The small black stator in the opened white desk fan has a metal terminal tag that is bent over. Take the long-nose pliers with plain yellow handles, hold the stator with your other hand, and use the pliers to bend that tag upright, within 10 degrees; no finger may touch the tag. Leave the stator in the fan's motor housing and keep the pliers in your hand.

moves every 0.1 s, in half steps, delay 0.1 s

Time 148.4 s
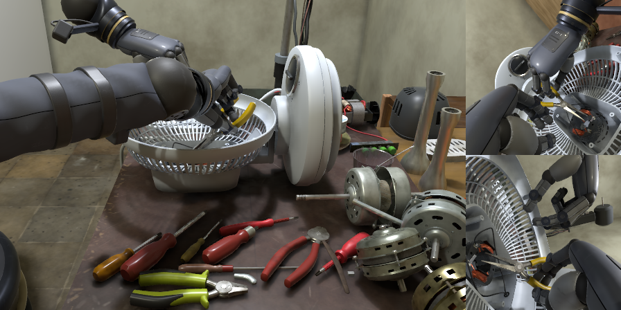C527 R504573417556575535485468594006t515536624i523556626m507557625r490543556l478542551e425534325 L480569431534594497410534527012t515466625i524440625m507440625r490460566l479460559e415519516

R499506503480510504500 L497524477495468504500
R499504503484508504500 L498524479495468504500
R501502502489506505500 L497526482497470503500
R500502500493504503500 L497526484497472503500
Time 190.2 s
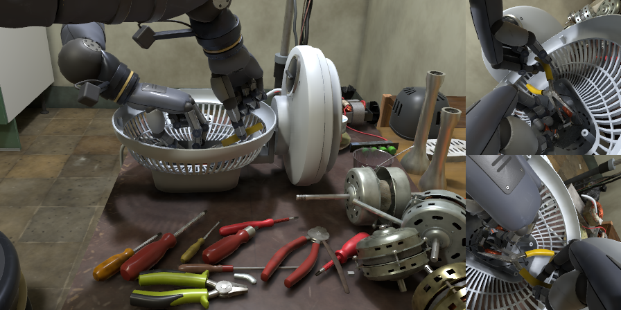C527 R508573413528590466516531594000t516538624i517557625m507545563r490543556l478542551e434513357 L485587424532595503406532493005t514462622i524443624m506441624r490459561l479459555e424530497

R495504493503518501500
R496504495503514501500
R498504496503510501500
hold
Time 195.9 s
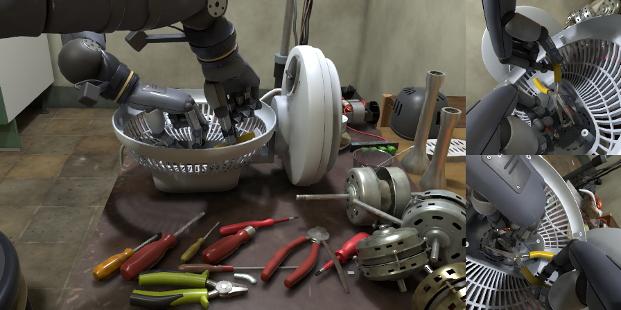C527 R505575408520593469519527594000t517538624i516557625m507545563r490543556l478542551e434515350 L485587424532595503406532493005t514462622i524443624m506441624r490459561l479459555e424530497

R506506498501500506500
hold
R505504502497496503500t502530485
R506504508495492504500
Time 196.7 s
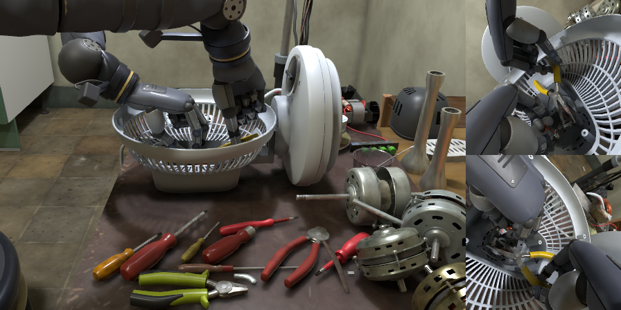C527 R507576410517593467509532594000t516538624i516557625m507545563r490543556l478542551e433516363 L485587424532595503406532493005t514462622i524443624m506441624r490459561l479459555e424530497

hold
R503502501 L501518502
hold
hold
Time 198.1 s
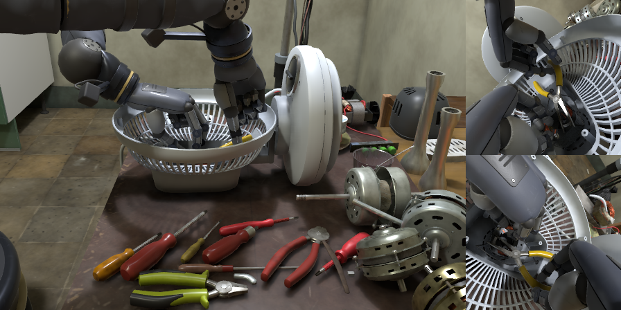C527 R507576410518593466508533594003t516534624i516560626m507545563r490543556l478542551e433516364 L486587424532595503406532493005t514462622i524443624m506441624r490459561l479459555e424530497

Rm500497506r500498505l500498504
Rm499498506r500499507l501498506
Rm499501504r500499505l500499504
Rt500498501i500501500m499501504r500499504l501499504
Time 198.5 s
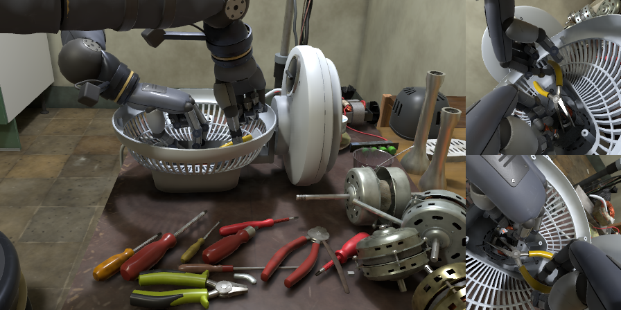C527 R507576410518593466508533594008t515530624i515564626m506543570r490541563l479539556e433516364 L486587424532595503406532493005t514462622i524443624m506441624r490459561l479459555e424530497

R502504499i500501500m500500502r500500502
Rt500499500m500500502r500500501
Rm500500501
Rm500500501
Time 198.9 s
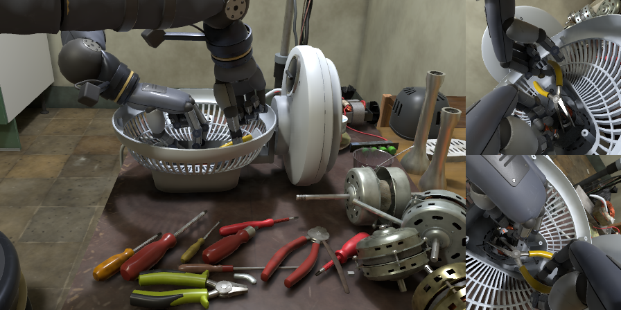C527 R507576410518593466508533594010t515529624i515565626m506544573r490540566l479539559e433516364 L486587424532595503406532493005t514462622i524443624m506441624r490459561l479459555e424530497

R501498502
R500494504
R500488504
R498486505
R498486505
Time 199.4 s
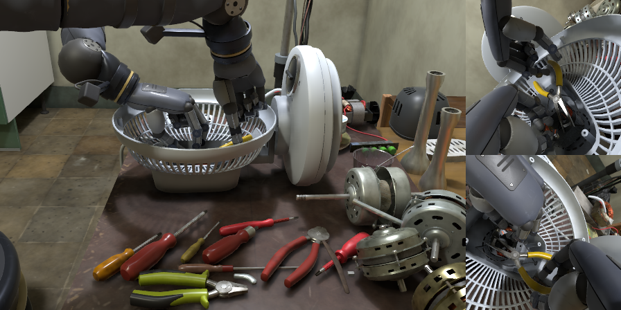C527 R507574411518593466508533594010t515529624i515565626m506544574r490540566l479539559e433515363 L486587424532595503406532493005t514462622i524443624m506441624r490459561l479459555e424530497

R501490506
R502494504
hold
hold
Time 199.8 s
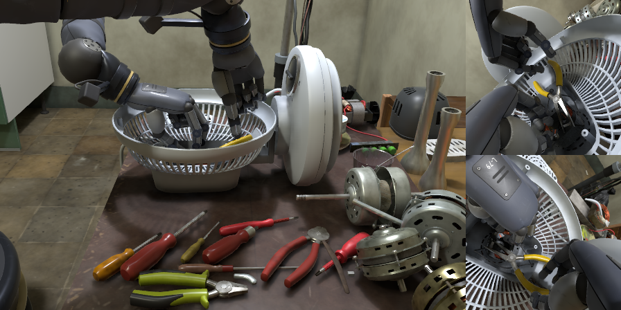C527 R506572412518593466508533594010t515529624i515565626m506544574r490540566l479539559e433514363 L486587424532595503406532493005t514462622i524443624m506441624r490459561l479459555e424530497

hold
R501510497503504492500
R498518494508510483500e506496423
R494522492510512478500
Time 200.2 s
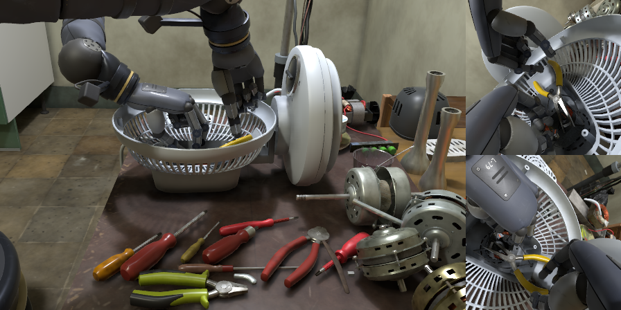C527 R506572412521592467511531594010t515529624i515565626m506544574r490540566l479539559e434514356 L486587424532595503406532493005t514462622i524443624m506441624r490459561l479459555e424530496

R495520493511510480500
R498522496508506488500
R505520496
R507518497
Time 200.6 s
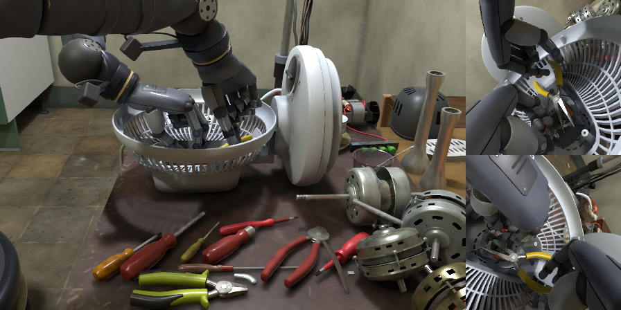C527 R506576410530591472520523595010t515529624i515565626m506544574r490540566l479539559e434514346 L486587424532595503406532493005t514462622i524443624m506441624r490459561l479459555e424530496

R507516497i500498500
R505514496t501504499i501494498
R503510497t500502500i500498500
Rt500505499i500495499
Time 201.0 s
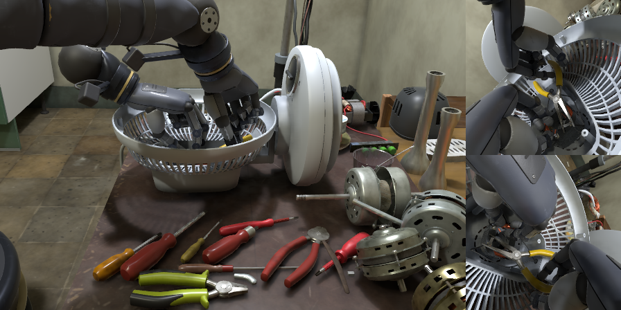C527 R506579410530591472520523595007t515530624i516561625m506544574r490540566l479539559e433516347 L486587424532595503406532493005t514462622i524443624m506441624r490459561l479459555e424530496

Rt501508498i501492498m500500497r500500497l500501498
Rt501509498i502490497l501500497
Rt501512497i502488496m500500497l501500497
Rt501512496i502488495m500500497r500500497l501500498
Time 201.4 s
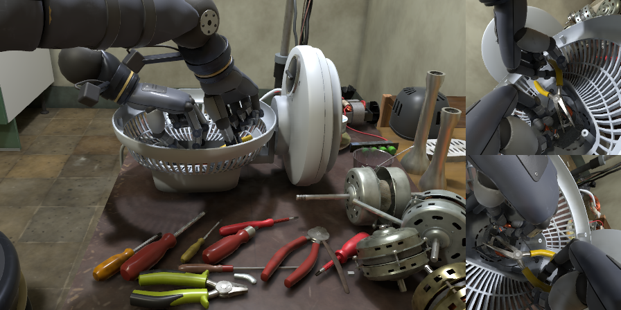C527 R507579409530591472520523595000t516535623i516558624m506544571r490540563l479539557e433516347 L486587424532595503406532493005t514462622i524443624m506441624r490459561l479459555e424530496

Rt501513496i502487495m500500497l500500498
Rm500500497r500500497l500500498
Rm500500497r500500497l500500498
Rm500500497l500501498
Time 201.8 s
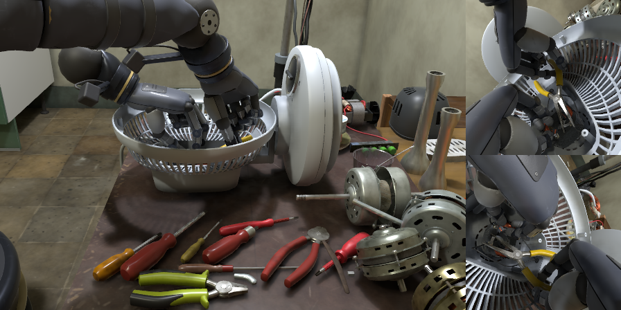C527 R506579409530591472520523595000t516536623i516557624m506544568r491540560l479539554e433516347 L486587424532595503406532493005t514462622i524443624m506441624r490459561l479459555e424530496

Rm500500497r500501497l500501498
hold
Rm500500497r499501498l500501498
hold
hold
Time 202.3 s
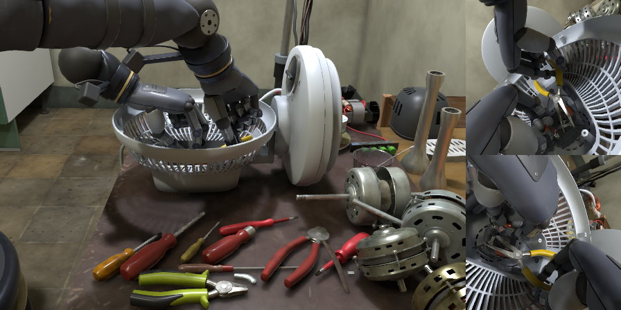C527 R506579409530591472520523595000t516536623i516557624m507544564r490541557l479541552e433516347 L486587424532595503406532493005t514462622i524443624m506441624r490459561l479459555e424530496

R503502501496500500500m500501499r500502499l500501499
R503502503
R503500503497500499500
R505500502497498499500
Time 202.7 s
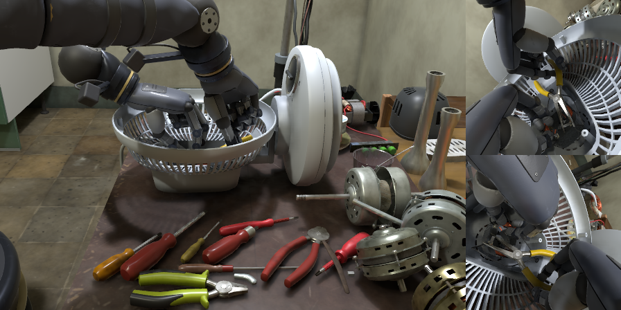C527 R507579410530590470521525595000t516536623i516557624m507545562r490543556l478542551e434516348 L486587424532595503406532493005t514462622i524443624m506441624r490459561l479459555e424530496

R506500504497494499500
R505502507497492499500
R505502507496492500500
R505502507496490500500
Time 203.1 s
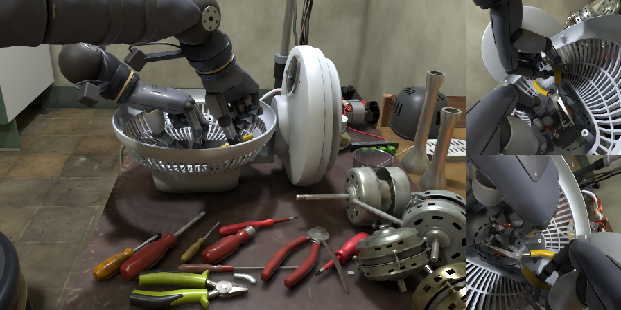C527 R507579410532589469517527595000t516536623i516557624m507545562r490543556l478542550e434516350 L486587424532595503406532493005t514462622i524443624m506441624r490459561l479459555e424530496

R506502508496490500500
R507502506496492500500
R506502504496494500500
R505504502498496501500
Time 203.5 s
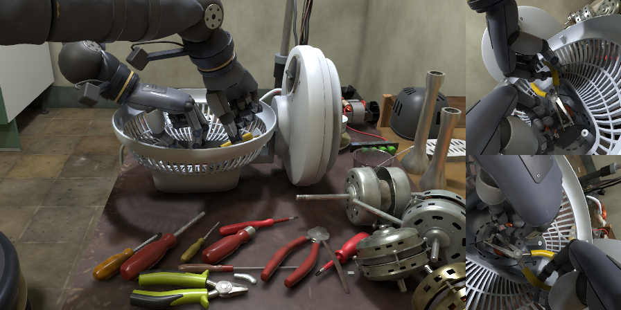C527 R508578412534588468510530595000t517536623i517557624m507545562r490543556l478542550e434516353 L486587424532595503406532493005t515462622i524443624m506441624r490459561l479459555e424530496

hold
R505502502
Rt500514495i502488496
hold
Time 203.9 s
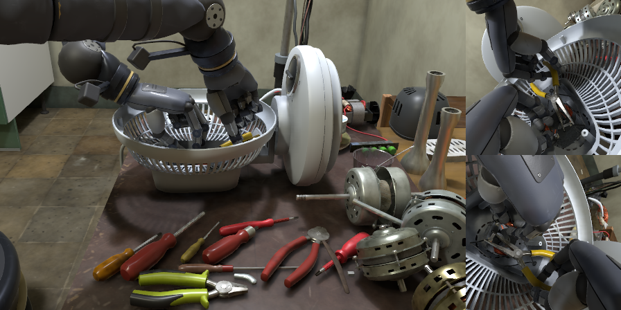C527 R508578412534588468509530595000t517536623i517557624m507545562r490543556l478542550e434516354 L486587424532595503406532493005t515462622i524443624m506441624r490459561l479459555e424530496

hold
R504504498497502499500
R501502497496504500500
R502502495496504500500
R504502494496504500500
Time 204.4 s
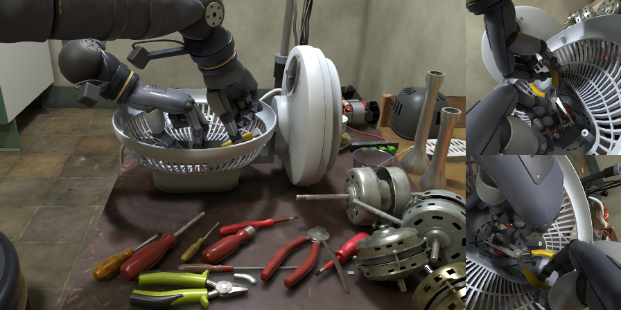C527 R508578412534588466511532594000t516536623i517557625m507545562r490543556l478542550e434515354 L486587424532595503406532493005t515462622i524443624m506441624r490459561l479459555e424530496

R504502494496504500500
R505502496496502500500
R505504496496502500500
R506504498496500500500
